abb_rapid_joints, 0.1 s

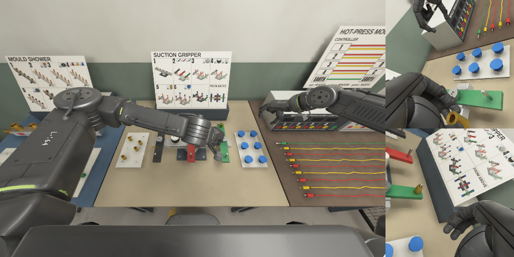R joints 108 76 -119 103 104 -42 -20, 508 -329 224, 0 0 -100, 77 64 0, 40, tips 13 13 105, 20 65 105, 5 66 105, -8 33 55, -18 32 50. L joints 85 18 -98 122 47 -67 68, 387 -87 200, 0 1 -100, -71 71 1, 10, tips 13 -27 104, 20 -49 105, 5 -50 105, -8 -35 47, -18 -35 42. Torso joints 804. Base. Head 0 52. Camera 129 -2 647, 61 0 -79, 0 -100 0
T_ROB_R: MoveAbsJ [108.2,75.5,-119.1,103.3,104.1,-42.0,-20.1], vmax, fine, tool0;
T_ROB_R: g_MoveTo 39.9;
T_ROB_R: Set_thumb [12.6,13.2,104.6];
T_ROB_R: Set_index [20.0,65.4,104.8];
T_ROB_R: Set_middle [4.9,66.0,105.5];
T_ROB_R: Set_ring [-8.0,33.5,55.3];
T_ROB_R: Set_little [-17.9,32.4,49.6];
T_ROB_L: MoveAbsJ [85.0,18.1,-98.5,121.6,46.6,-67.5,68.1], vmax, fine, tool0;
T_ROB_L: g_MoveTo 10.4;
T_ROB_L: Set_thumb [12.8,-26.5,103.8];
T_ROB_L: Set_index [20.0,-49.4,105.4];
T_ROB_L: Set_middle [5.3,-49.6,105.0];
T_ROB_L: Set_ring [-8.1,-35.2,46.8];
T_ROB_L: Set_little [-18.5,-34.8,42.4];
Set_torso [804.0];
Set_base [0.0,0.0,0.0];
Set_head [-0.1,52.1];

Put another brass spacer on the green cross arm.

T_ROB_R: MoveAbsJ [108.2,75.5,-119.1,103.4,104.0,-41.9,-20.0], vmax, fine, tool0;
T_ROB_R: g_MoveTo 40.2;
T_ROB_R: Set_thumb [12.8,13.2,104.6];
T_ROB_R: Set_index [20.0,66.2,105.1];
T_ROB_R: Set_ring [-8.1,33.6,54.6];
T_ROB_R: Set_little [-17.8,32.5,49.7];
T_ROB_L: MoveAbsJ [82.7,7.7,-98.1,113.3,45.0,-68.9,69.9], vmax, fine, tool0;
T_ROB_L: g_MoveTo 0.0;
T_ROB_L: Set_thumb [13.9,-39.8,99.5];
T_ROB_L: Set_index [18.2,-41.9,102.3];
T_ROB_L: Set_middle [4.9,-42.8,102.0];
T_ROB_L: Set_ring [-8.2,-35.3,46.7];
T_ROB_L: Set_little [-18.3,-34.8,42.4];
Set_base [-0.1,0.1,0.0];
Set_head [0.0,52.0];
